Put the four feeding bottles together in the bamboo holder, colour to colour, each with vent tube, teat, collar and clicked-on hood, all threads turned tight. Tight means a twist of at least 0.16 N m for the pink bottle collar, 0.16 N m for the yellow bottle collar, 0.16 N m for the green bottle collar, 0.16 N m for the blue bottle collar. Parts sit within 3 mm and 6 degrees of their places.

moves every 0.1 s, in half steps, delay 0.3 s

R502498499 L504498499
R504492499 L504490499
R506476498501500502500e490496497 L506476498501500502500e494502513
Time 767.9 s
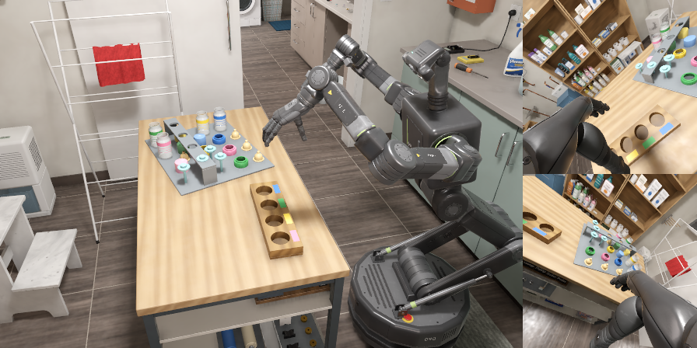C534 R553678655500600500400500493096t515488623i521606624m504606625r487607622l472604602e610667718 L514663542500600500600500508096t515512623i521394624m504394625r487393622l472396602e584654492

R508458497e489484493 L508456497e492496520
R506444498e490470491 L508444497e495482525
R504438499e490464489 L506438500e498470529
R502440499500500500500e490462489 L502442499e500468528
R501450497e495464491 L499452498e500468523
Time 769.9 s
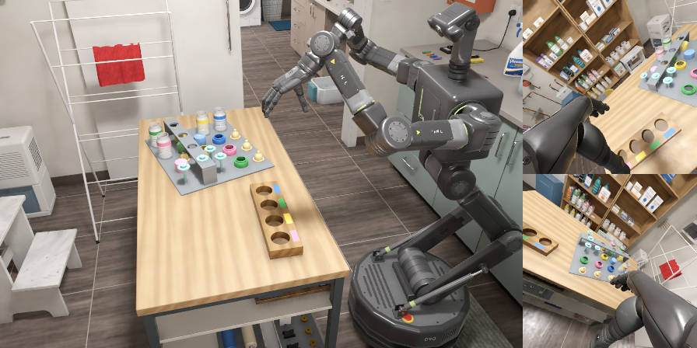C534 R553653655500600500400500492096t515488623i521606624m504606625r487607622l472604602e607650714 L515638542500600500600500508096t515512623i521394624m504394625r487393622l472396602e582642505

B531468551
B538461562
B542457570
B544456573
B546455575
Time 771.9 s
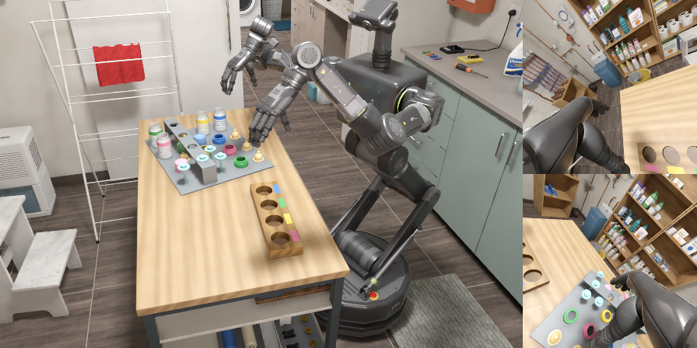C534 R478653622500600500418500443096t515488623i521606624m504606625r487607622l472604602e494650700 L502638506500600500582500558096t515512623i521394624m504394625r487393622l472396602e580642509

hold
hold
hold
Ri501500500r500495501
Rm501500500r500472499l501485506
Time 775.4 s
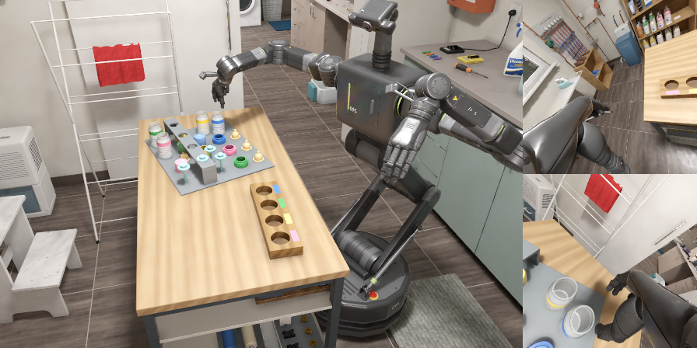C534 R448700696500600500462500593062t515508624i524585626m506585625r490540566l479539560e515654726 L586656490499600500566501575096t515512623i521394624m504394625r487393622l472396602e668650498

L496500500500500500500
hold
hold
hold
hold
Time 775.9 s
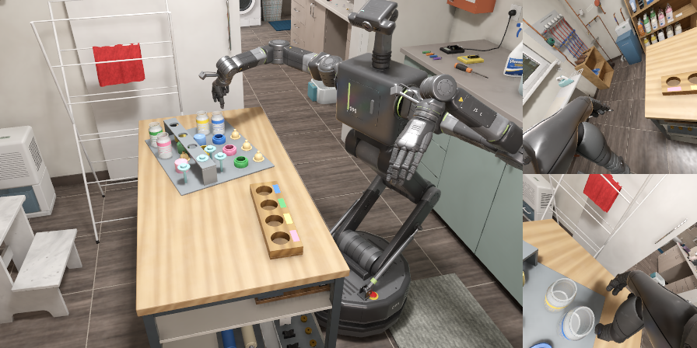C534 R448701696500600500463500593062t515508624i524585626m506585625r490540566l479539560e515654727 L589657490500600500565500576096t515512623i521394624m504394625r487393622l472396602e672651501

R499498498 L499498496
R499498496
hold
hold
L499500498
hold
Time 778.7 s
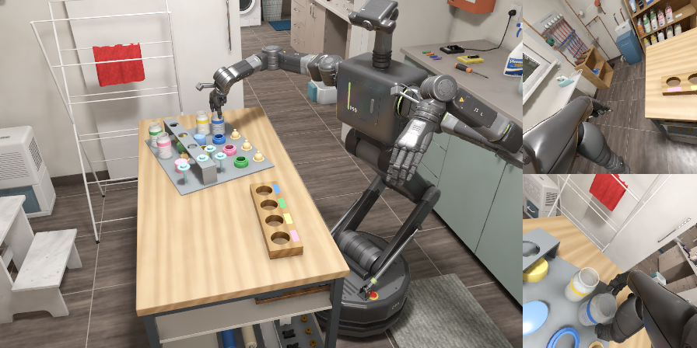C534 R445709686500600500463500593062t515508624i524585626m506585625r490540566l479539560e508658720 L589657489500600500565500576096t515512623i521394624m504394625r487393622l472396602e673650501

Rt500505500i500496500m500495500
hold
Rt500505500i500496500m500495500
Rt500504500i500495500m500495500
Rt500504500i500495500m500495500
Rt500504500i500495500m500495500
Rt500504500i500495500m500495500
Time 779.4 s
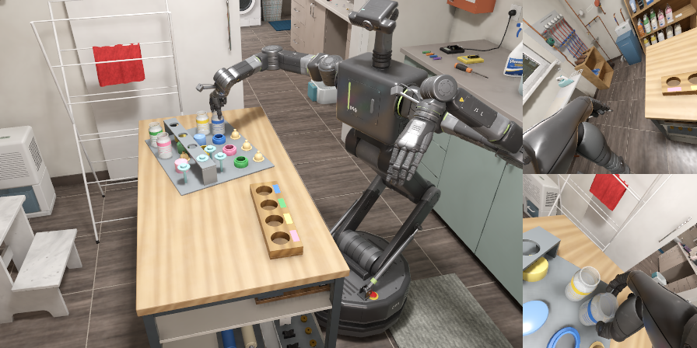C534 R446709686500600500463500593053t515513624i524582626m506581625r490540566l479539560e508658720 L589657489500600500565500576096t515512623i521394624m504394625r487393622l472396602e673650501

Rt500504500i500495500m500495500
Rt500499500i500494500m501500500
Rt500504499i500498499m500498499
Rt500513498i499495499m500494498r500501498l500501498
Rt501522496i499492498m500490497r500500497l501500497
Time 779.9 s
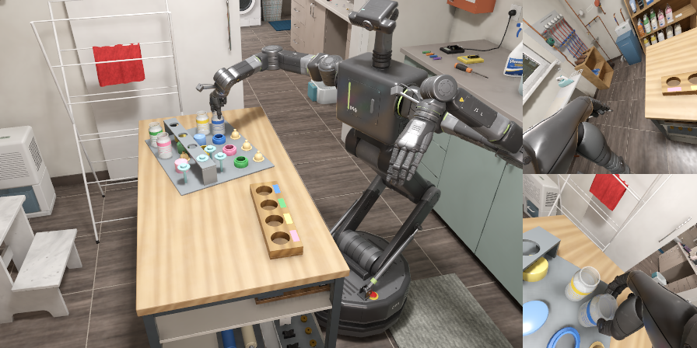C534 R445709686500600500463500593043t515517624i524575626m506575626r490540566l479539560e508658720 L589657489500600500565500576096t515512623i521394624m504394625r487393622l472396602e673650501

R499484498500498500500t502523495i499490498m500490497l501500497
R499456498500494500500i499489498m500488497r500500497l501500497
R512438474500484500500r500500497
R529444429500472500500i498488498l500500498
R546464389500464500500r500501497l500500498
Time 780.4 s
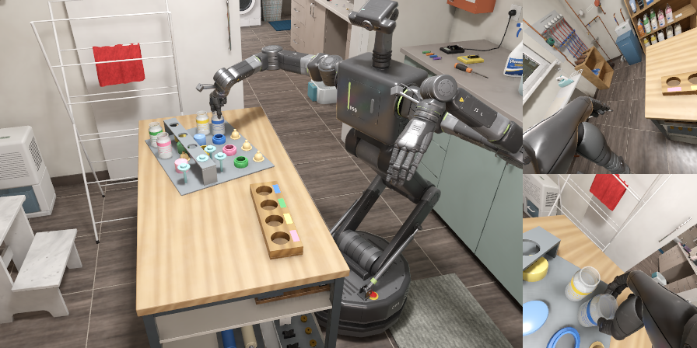C534 R445709686500600500463500593040t515518624i524573625m506574625r490540563l479539557e508658720 L589657489500600500565500576096t515512623i521394624m504394625r487393622l472396602e673650501

R553484372500464500500e463504458
R555494367500466500500t501522495r500501497l500501498e458490450
R553498367500468500500e452476439
R556498368499466498500e450472429
R556500368499466498500r500501499l500501499e450476416
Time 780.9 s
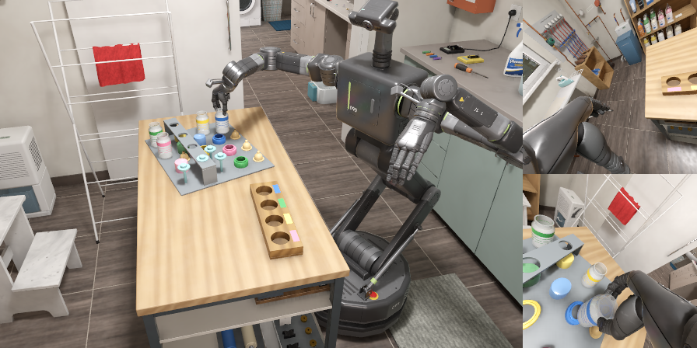C534 R453698667500600500442500582039t516519624i524573626m506573625r490540559l479539554e504658716 L590657489500600500565500576096t515512623i521394624m504394625r487393622l472396602e673650501

R555498367499466498500e452474405
R555500367499466498500e457462395
R556498368499466498500r499501499l500501499e465440394
R556496368500466500500e474426384
R555498371500466500500e489418378
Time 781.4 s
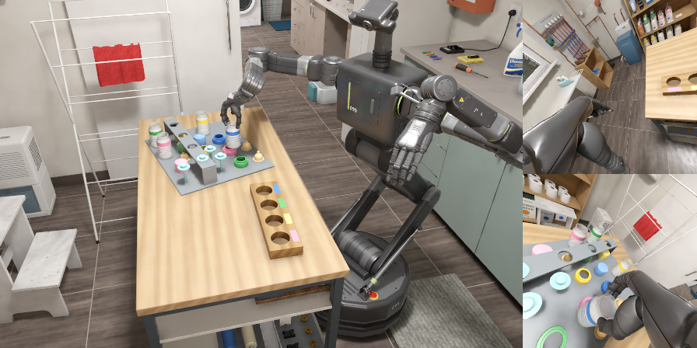C534 R466698638500600500423500564039t516519624i524573626m506573625r490541557l478541552e492652697 L589657489500600500565500576096t515512623i521394624m504394625r487393622l472396602e673650501

R556498368500466500500e500422372
R555498371499466498500e506450378
R555498373497466499500e510480383
R553498374497466499500e514498388
R554498375498468501500e520500392
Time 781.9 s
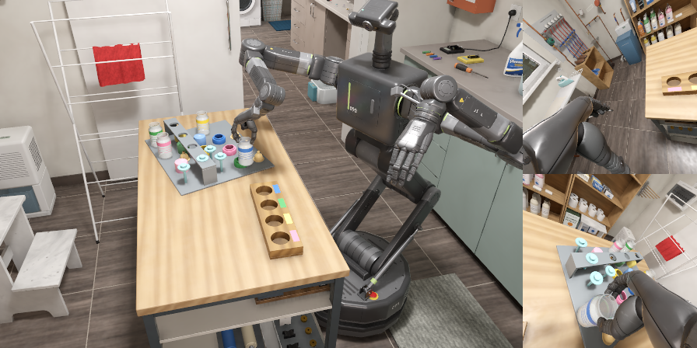C534 R481698601499600501407499537039t516519624i524573626m506573625r489542556l478542551e487635667 L589657489500600500565500576096t515512623i521394624m504394625r487393622l472396602e672650501

R547498391500472500500e523502406
R535498421500478500500e520502433
R521498454497486499500e512502464
R511498477
R504498492498498501500
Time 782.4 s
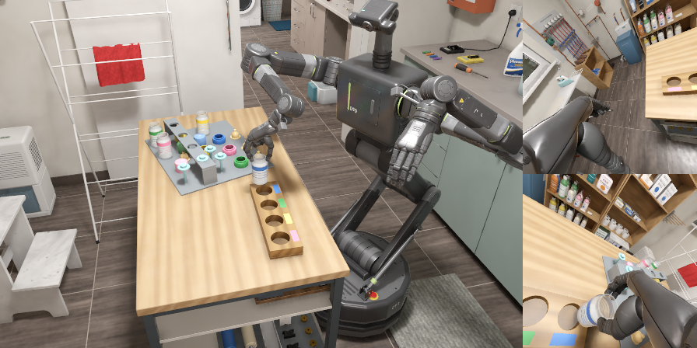C534 R494698570499600501400499510039t516519624i524573626m506573625r489542556l478542551e491632639 L589658489500600500565500576096t515512623i521394624m504394625r487393622l472396602e672650501

hold
hold
hold
hold
hold
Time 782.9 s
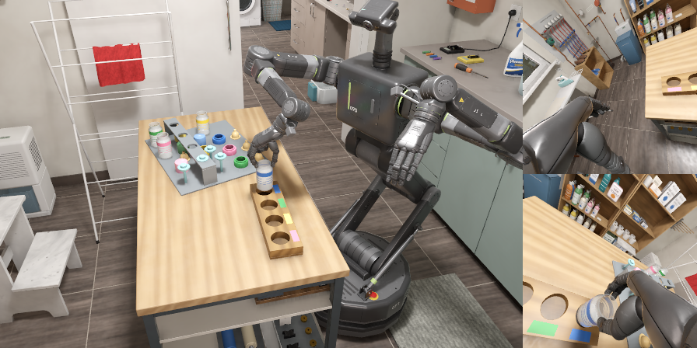C534 R497698563500600501400500503039t516519624i524573626m506573625r489542556l478542551e493633633 L589657489500600500565500576096t515512623i521394624m504394625r487393622l472396602e672650501

hold
hold
R500498504
R500498506
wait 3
R497512503
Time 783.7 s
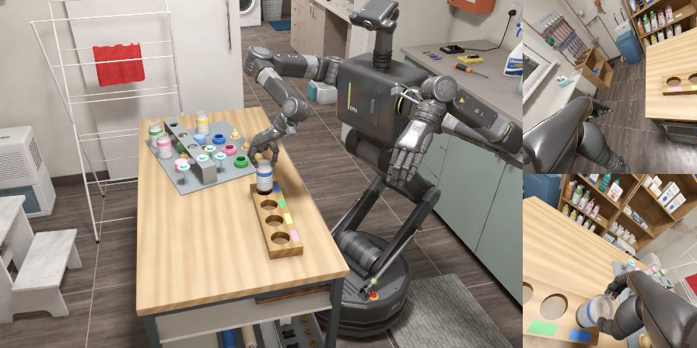C534 R497698563499600501400499503039t516519624i524573626m506573625r489542556l478542551e493633633 L589658489500600500565500576096t515512623i521394624m504394625r487393622l472396602e673650501

R497524503
R497532503
R499528503
R499526503
R501524502
R501524502
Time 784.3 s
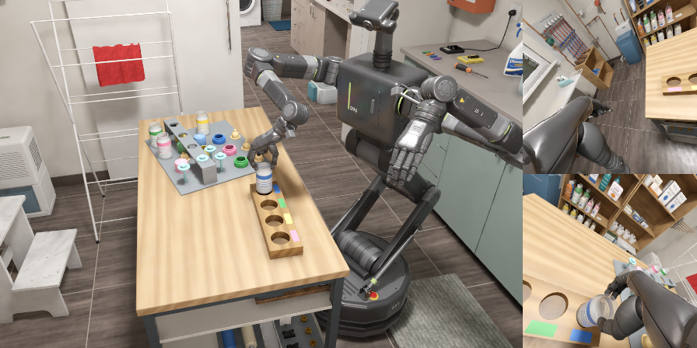C534 R497702563499600501400499503039t516519624i524573626m506573625r489542556l478542551e493635633 L589658489500600500565500576096t515512623i521394624m504394625r487393622l472396602e673650501

R501520502
R499512503t500522495r500501500
hold
hold
hold
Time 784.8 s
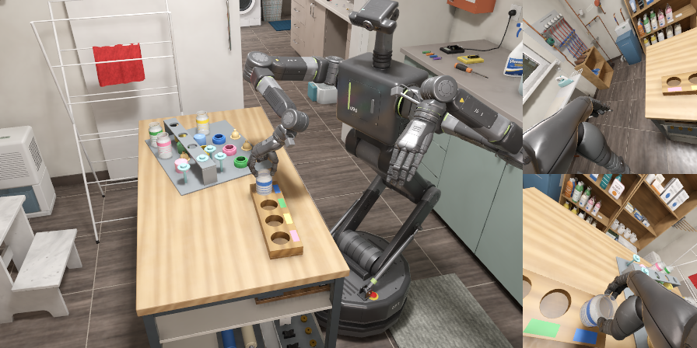C534 R497708563499600501400499503039t516519624i524573626m506573625r489542556l478542551e492638632 L589658489500600500565500576096t515512623i521394624m504394625r487393622l472396602e673650501

Rt500511498i500495499m500494498
R501496502t501500500i500500501m500499500
Rt500499500i500501500m500501500 L501496502
R500490504t500499500i499502500m500502500
R496474512500504500500t500499500i500502499m500502500
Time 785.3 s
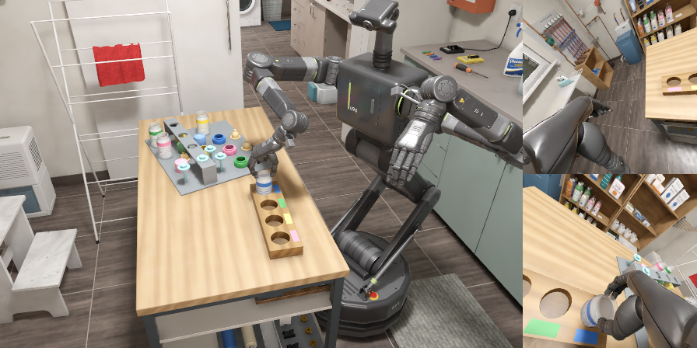C534 R497709563499600501400499503039t515518624i524573626m506573625r490543556l478542551e492639632 L589657489500600500565500576096t515512623i521394624m504394625r487393622l472396602e673650501

R486456526500508500500t500498500i500503500m500503500
R464462564498516501500t500492500i500509500m500508500r500498503l501498502
R445478604499524498500i500509500m500509500r500497504l500499503
R430492626499528498500r500498506l501498506
R427496632500530500500t500498500r500500504l500500504 L498496505
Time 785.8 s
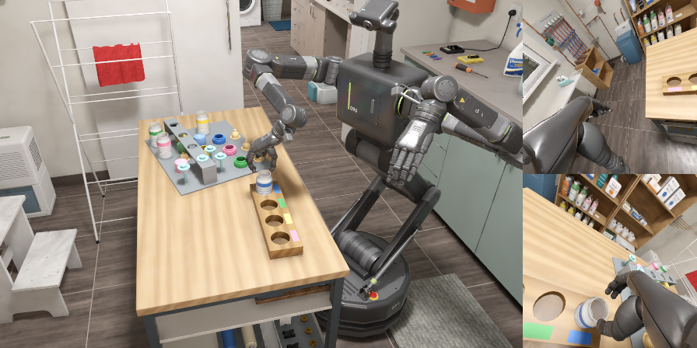C534 R495703566499600500400499507047t515515624i524577626m506577626r490543556l478542551e492636634 L590657489500600500565500576096t515512623i521394624m504394625r487393622l472396602e673650501

R429498631500530500500r500500503
R429496631500530500500r500500502l500500502
R429496631502530499500r500500502
R428498629502528499500r500500502e516508613
R428498629503528501500r500500502l501500501e523508609
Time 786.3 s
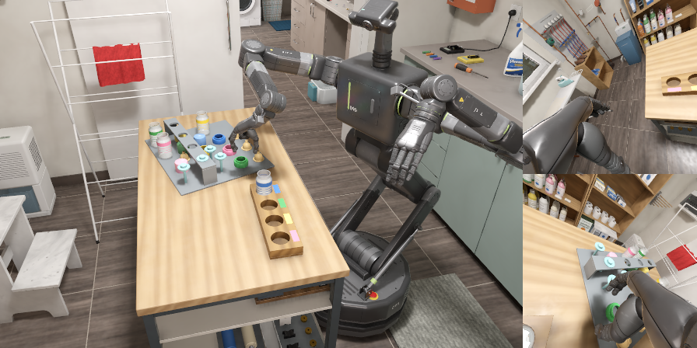C534 R478702597500600499405500531062t515508624i524585626m506585626r490540563l478540557e487636662 L589657489500600500565500576096t515512623i521394624m504394625r487393622l472396602e672650501

R427496632501530502500e529512602
R429496631500530500500
R428496629500530500500l500499501
R428498629500530500500
R428498629501530502500
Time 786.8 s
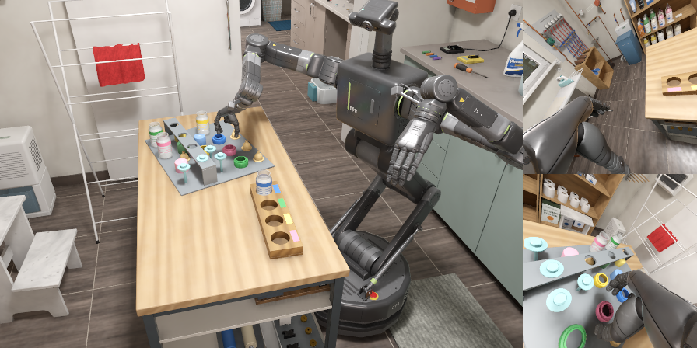C534 R460701629500600500416500554062t515508624i524585626m506585626r490540565l479540559e491638690 L589657489500600500565500576096t515512623i521394624m504394625r487393622l472396602e672650501

R428498629503528501500
R430496626503528501500
R430496626500528500500e524506531
R434498621501528502500e517502522
R447496594501522502500e509504512
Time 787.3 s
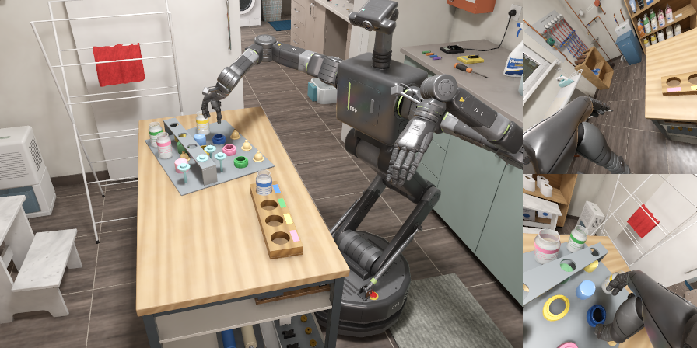C534 R444701658500600500430500571062t515508624i524585626m506585626r490540566l478539559e500644709 L589657489500600500565500576096t515512623i521394624m504394625r487393622l472396602e672650501

R464498564503516501500
R476496534501508502500
R487498518501504502500
R496498506
hold
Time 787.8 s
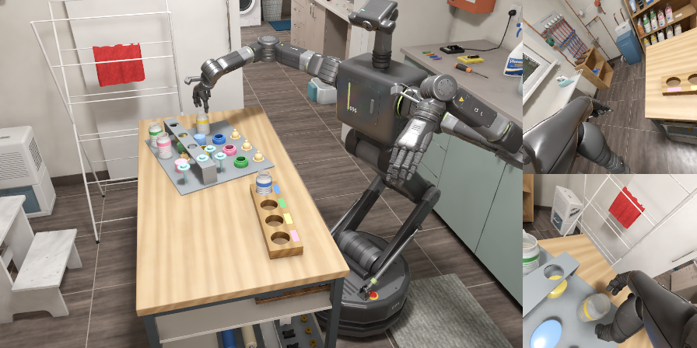C534 R429701686501600500447501585062t515508624i524585626m506585626r490540566l478539559e504646715 L589657489500600500565500576096t515512623i521394624m504394625r487393622l472396602e672650501

hold
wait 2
R500498496
R500498494
hold
hold
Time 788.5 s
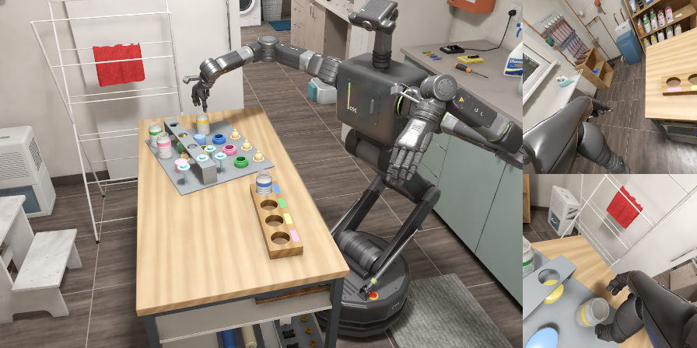C534 R428700687500600500447500585062t515508624i524585626m506585626r490540566l478539559e504646715 L589657489500600500565500576096t515512623i521394624m504394625r487393622l472396602e672650501

hold
R501518502
R501536502
R501544502
R500536500
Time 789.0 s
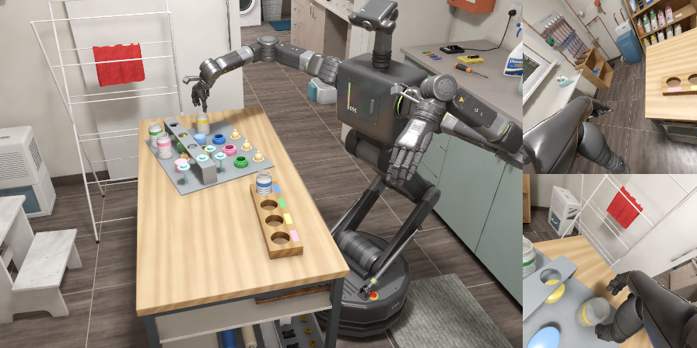C534 R428701686500600500447500585062t515508624i524585626m506585626r490540566l478539559e503646714 L589657489500600500565500576096t515512623i521394624m504394625r487393622l472396602e672650501

R501522497
hold
hold
R500498500
hold
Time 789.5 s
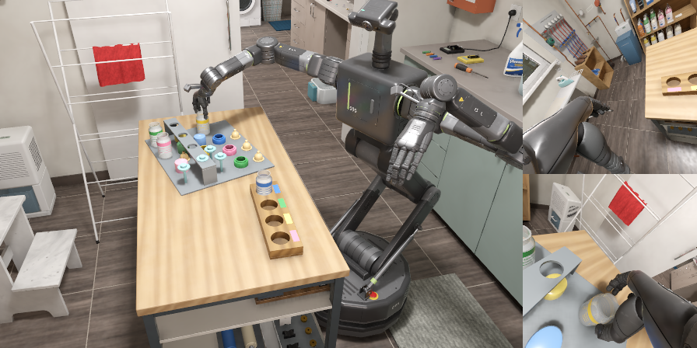C534 R428709687500600500447500585062t515508624i524585626m506585626r490540566l478539559e503648714 L589657489500600500565500576096t515512623i521394624m504394625r487393622l472396602e672650501

hold
R500498500
hold
R500498500
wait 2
R500498500t500505500i500495500m500495500
hold
Rt500505500m500495500
Rt500504500i500495500m500494500
Rt500504500i500495500m500494500
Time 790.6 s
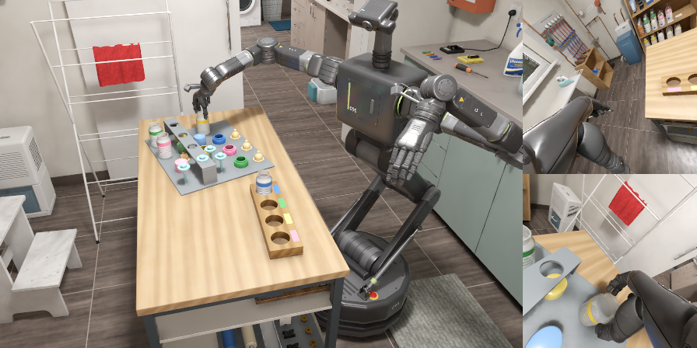C534 R428709687500600500447500585057t515510624i524583626m506583626r490540566l478539559e503648714 L589657489500600500565500576096t515512623i521394624m504394625r487393622l472396602e672650501

Rt500504500i500495500m500494500
Rt500504500i500495500m500494500
Rt500499500i500494500m500499500
Rt500499500i500494500
Rt500505500i500498500m500496499
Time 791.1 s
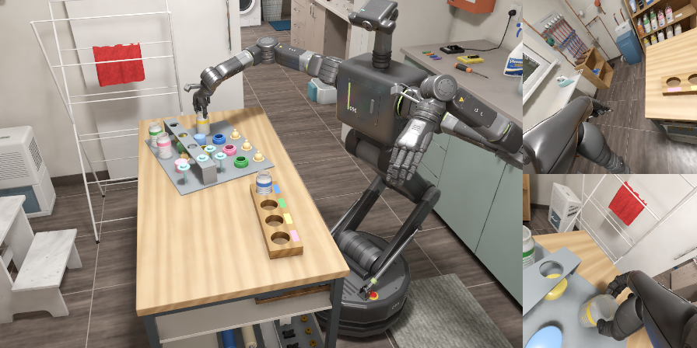C534 R428709687500600500447500585044t515516624i524575626m506575626r490540566l478539559e503648714 L589657489500600500565500576096t515512623i521394624m504394625r487393622l472396602e672650501

Rt501515498i499496499m500492498r500500498l501501498
Rt502524496i499493498m500489497r500500497
R500482500t502524495i499491497m499489496l501501497
R500454500500496500500t502524495i499489497m499487496r500500497
R507426485500490500500t501523495r500500497l500500498
